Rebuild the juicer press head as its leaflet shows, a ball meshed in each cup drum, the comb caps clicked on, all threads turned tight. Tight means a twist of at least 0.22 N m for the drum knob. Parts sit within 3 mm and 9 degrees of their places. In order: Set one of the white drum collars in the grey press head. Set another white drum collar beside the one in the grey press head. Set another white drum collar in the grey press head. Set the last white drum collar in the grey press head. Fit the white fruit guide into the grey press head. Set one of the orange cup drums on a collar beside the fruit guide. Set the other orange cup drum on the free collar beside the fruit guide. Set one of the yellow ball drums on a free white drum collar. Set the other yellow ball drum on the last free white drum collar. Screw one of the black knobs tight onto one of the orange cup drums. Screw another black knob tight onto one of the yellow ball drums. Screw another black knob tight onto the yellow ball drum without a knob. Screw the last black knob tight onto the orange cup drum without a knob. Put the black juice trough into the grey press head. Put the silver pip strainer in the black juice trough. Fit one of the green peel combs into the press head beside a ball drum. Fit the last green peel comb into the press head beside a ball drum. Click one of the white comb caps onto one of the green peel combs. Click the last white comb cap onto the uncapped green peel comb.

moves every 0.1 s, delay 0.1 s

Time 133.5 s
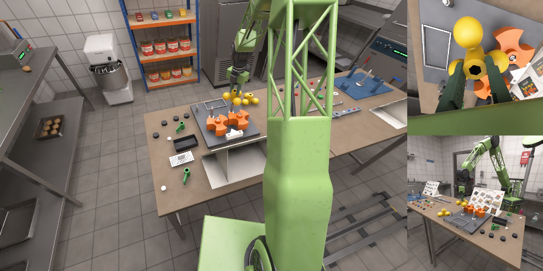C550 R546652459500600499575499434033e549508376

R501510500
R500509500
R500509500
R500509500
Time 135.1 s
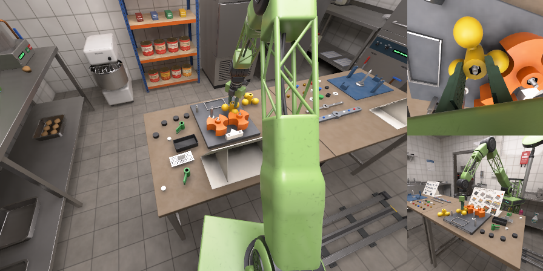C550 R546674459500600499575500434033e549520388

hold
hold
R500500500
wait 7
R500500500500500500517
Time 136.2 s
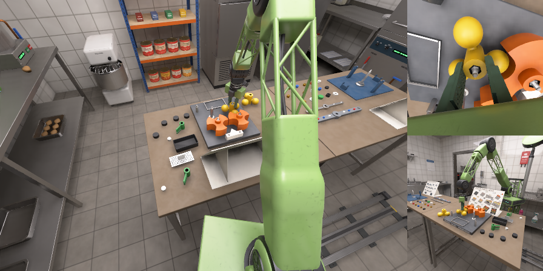C550 R546675459500600499575500434033e549520388

hold
hold
hold
hold
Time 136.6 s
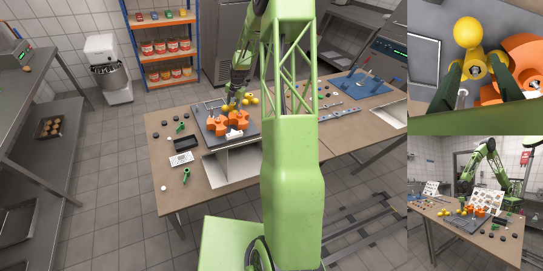C550 R546675459500600499575500434050e549520388

hold
R500498500
R500491500
R501482500
R503471502500501500500
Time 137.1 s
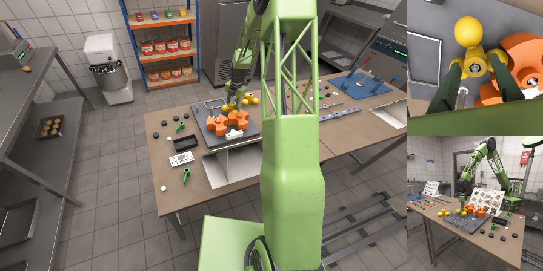C550 R546672459500600499575500434050e549519387

R508466508
R521477521500503500500
R534494534500505500500
R540506541500506500500
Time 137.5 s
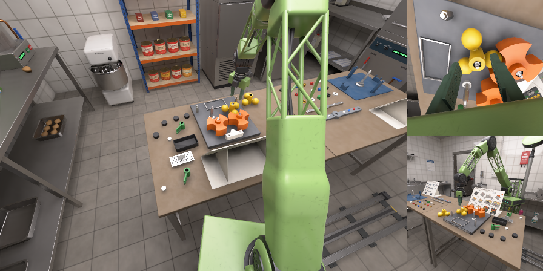C550 R552661465500600500573500431050e552515383

R540510540500506500500
R539512539501505500500
R538515539501505500500
R535514535501505499500
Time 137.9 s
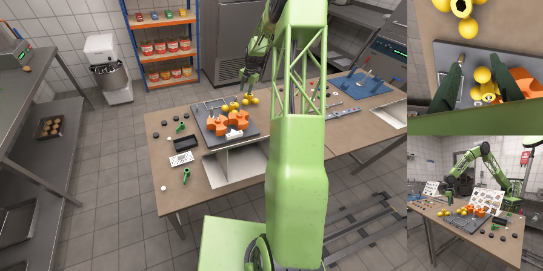C550 R569666482499600500567500426050e562526393

R531513531500504499500
R523510523500503500500
R515507515501502500500
R506503506
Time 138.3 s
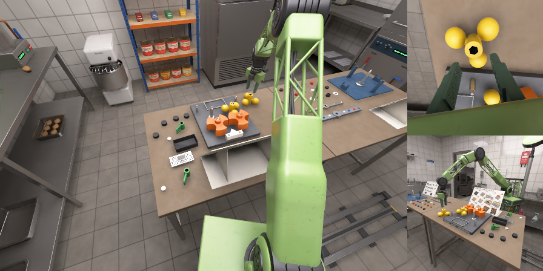C550 R581671494499600499563500422050e570538401

hold
R500500500
hold
R500502500
R500509499500501500500
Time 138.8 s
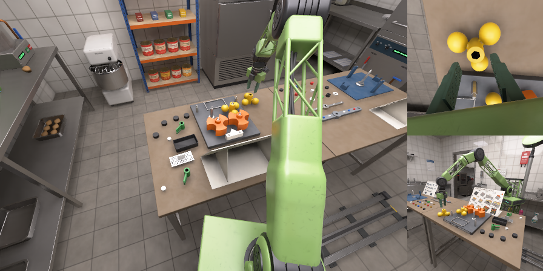C550 R582671495500600500562500422050e571540402

R500517499
R500523500
R500524500
R500521500
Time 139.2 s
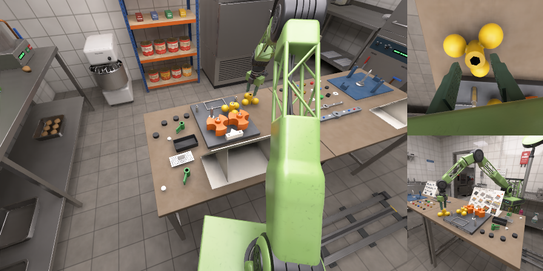C550 R582679495500600500562500421050e571543404

R500516500
R500508500
R500503500
hold
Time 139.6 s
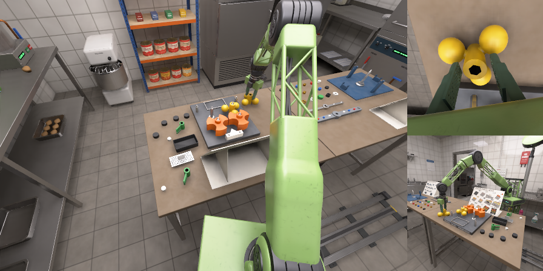C550 R582684495500600500562500421050e571547407

hold
R500500500500500500460
R500500500500500500460
R500500500500500500460
R500500500500500500460
hold
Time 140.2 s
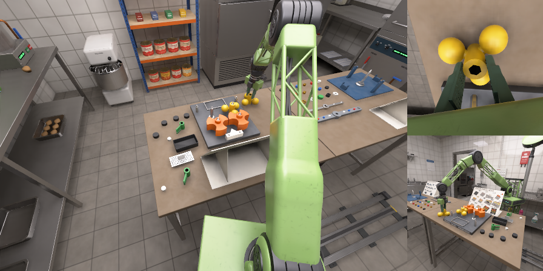C550 R582684495500600500562500421033e571547406

hold
R500498500
R500491500
R500481500
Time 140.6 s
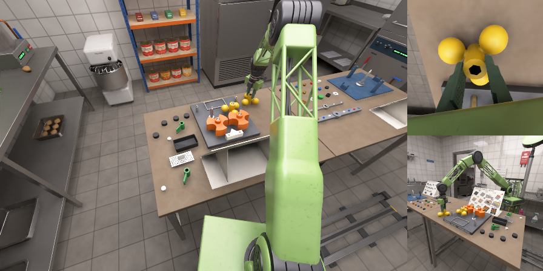C550 R582684494500600500562500421033e571547406

R500468499
R497459498500498500500
R489454493500494500500
R479455486500489500500
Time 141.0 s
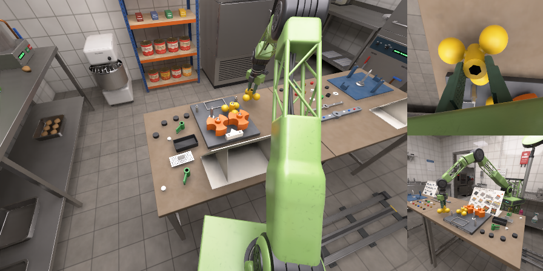C550 R581672494500600500563500422033e570540402

R471461480500485500500
R466469477499483500500
R464477476499482500500
R463482475500481500500
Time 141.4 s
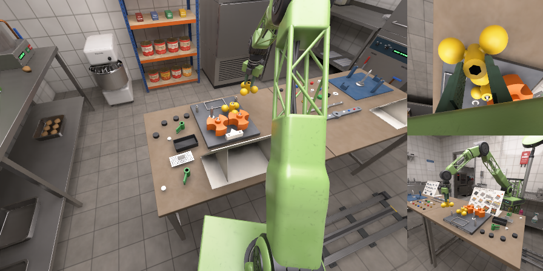C550 R572657488500600501575500434033e563526392

R463485474500481500500
R463488475499482500500
R464491476499482500500
R464493475500481500500
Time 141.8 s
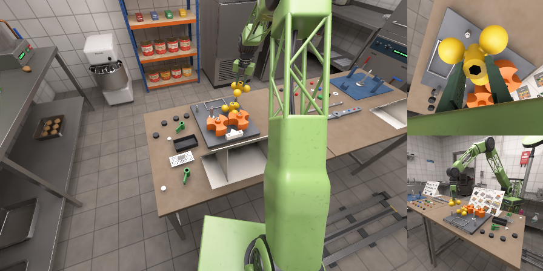C550 R556650477500600500590500457033e554516384

R464494475500481500500
R463496475500481500500
R463498476499482500500
R464498476499482500500
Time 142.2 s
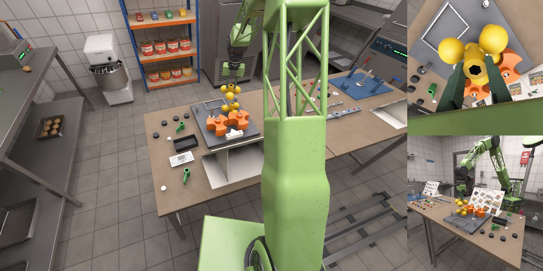C550 R539647465501600500599499487033e545509377

R464501475500481501500
R465502475500482501500
R467504478500484500500
R471507481499486500500
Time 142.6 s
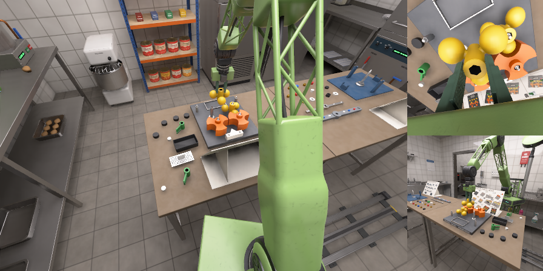C550 R523647455500600500599500514033e536505371

R480509486499489500500
R489508492500493500500
R495505497
hold
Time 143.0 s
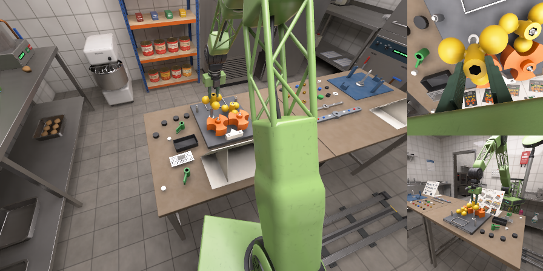C550 R514651448500600500595500531033e530505370

hold
hold
R500505500
R499510500
R499512500
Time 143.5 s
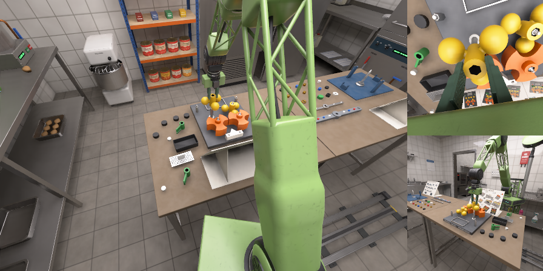C550 R514652448500600500595500531033e530505370

R500509500
R500508500
R500509500
R500510500
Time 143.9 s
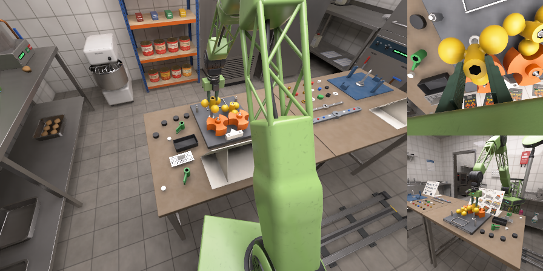C550 R514657448500600500595500531033e529507373

R500510500
R500510500
R500510500
R500510500
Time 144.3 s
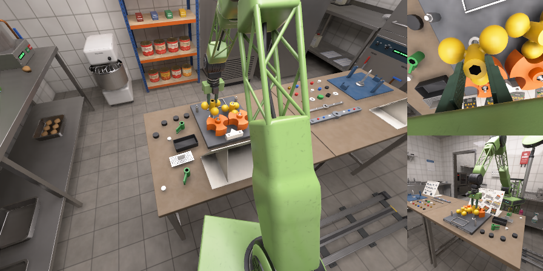C550 R514661448500600500595500531033e529510375

R500512500
R500515500
R500516500
R500517500
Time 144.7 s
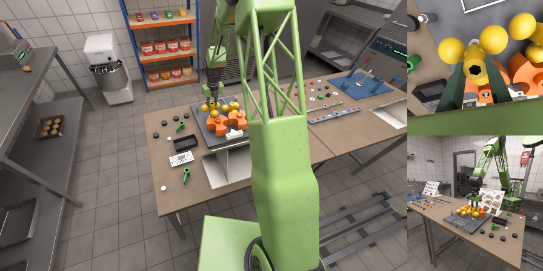C550 R514667448500600500595500531033e528513378

R500516500
R500513500
R500510500
hold
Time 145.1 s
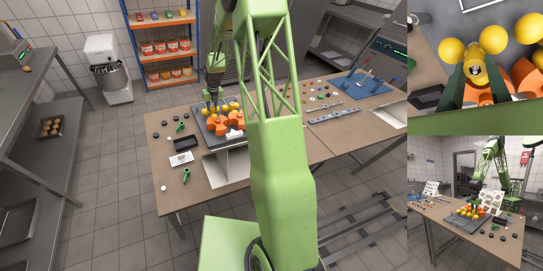C550 R514673448500600500595500531033e527517382

hold
R500501500500500500515
hold
hold
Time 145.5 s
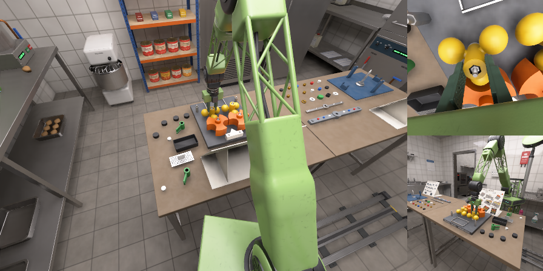C550 R514675448500600500595500531035e527517383

hold
R500499500
R500493500
R500485500
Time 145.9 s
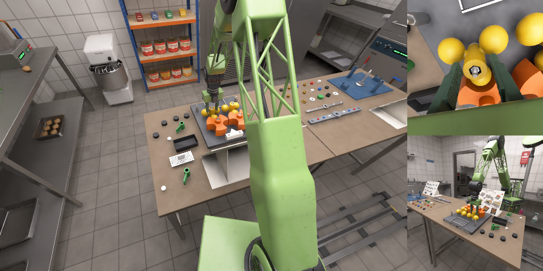C550 R514675448500600500595500531048e527517383

R500476500
R500472500
R500474500
R500482500
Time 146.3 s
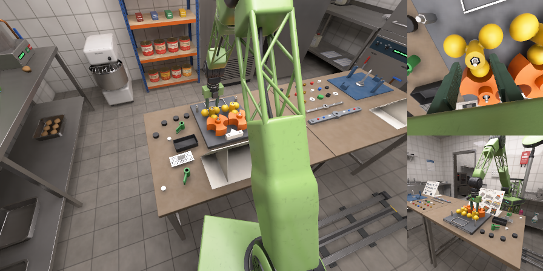C550 R514666448500600500595500531048e528512378

R500492500
R500497500
R500499500500500501500
hold
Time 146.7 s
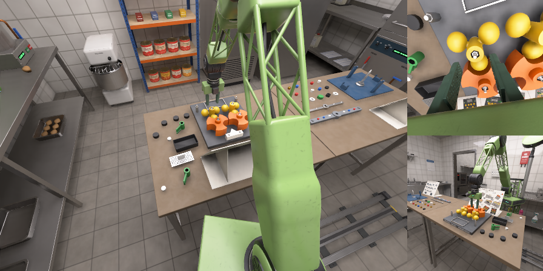C550 R514661448500600500595500531048e529510375

hold
B500500501
B500499508
B500499522
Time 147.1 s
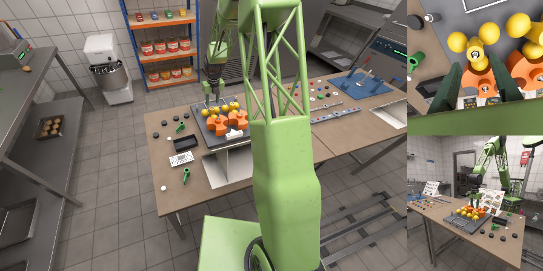C550 R514661448499600500595501531048e529510375

B501498538
B501498552
B501497562
B501496569
